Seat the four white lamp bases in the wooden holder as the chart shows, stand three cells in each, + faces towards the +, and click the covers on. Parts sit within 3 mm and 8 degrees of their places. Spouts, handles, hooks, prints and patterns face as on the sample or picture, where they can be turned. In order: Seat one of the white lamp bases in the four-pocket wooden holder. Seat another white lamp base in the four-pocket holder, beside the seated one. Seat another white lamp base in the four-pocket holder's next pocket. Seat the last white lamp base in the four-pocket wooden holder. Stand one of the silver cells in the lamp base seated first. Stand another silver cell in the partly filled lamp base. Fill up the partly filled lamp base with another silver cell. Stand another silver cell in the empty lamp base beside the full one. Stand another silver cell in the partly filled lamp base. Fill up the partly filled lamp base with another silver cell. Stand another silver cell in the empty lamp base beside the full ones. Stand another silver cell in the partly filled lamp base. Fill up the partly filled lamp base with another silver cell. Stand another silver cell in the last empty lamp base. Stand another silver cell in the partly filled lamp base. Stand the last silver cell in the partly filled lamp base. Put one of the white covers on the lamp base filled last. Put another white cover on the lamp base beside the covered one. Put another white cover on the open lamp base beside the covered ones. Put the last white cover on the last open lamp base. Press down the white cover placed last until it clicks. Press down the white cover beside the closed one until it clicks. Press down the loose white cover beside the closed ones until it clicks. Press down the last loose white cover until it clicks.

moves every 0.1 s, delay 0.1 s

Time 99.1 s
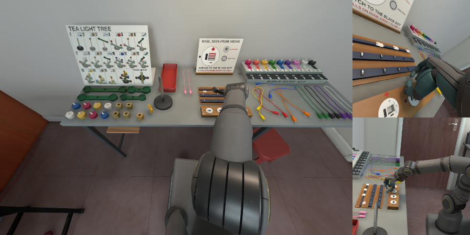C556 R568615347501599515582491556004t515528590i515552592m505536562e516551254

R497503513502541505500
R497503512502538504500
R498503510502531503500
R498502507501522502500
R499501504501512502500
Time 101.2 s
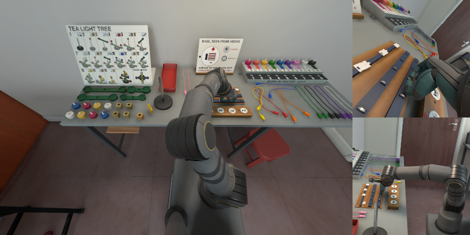C556 R566619356504598517600497495001t515529590i515549592m505537562e507559276

Rt499503501i500495500
hold
Rt500499500i500499500
Rt501501498i501498498m500500499
Rt501503498i501496497m500500497
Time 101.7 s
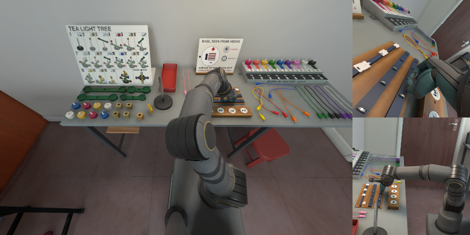C556 R566619356504598517600497495000t515532591i516545592m505537563e507559276

hold
Rm500500497
Rm500500497
hold
Rt500503499m500500497
Rt500502499i500498499
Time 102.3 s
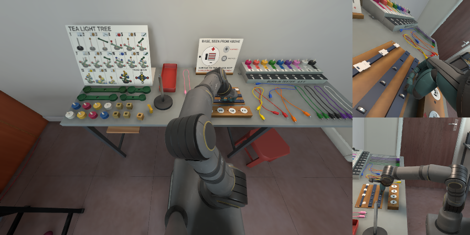C556 R566619356504598517600497495000t515532590i516544591m506537557e507559276

Rt500501500
R500497500
R500492500m500500501
R501485499500496499500
R502480497500490499500
R504482492499479497500
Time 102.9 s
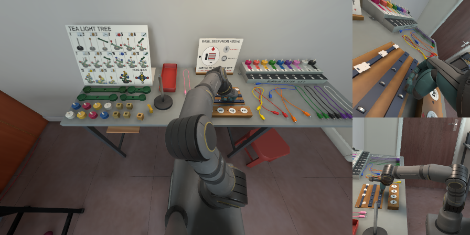C556 R566618356504598517600496495000t515532590i516544591m506537556e507558276

R506488487498469496500
R507495484497462495500
R508499483497458495500
R508502483497457495500t500503499
R508502483497457495500t500503498i500497499
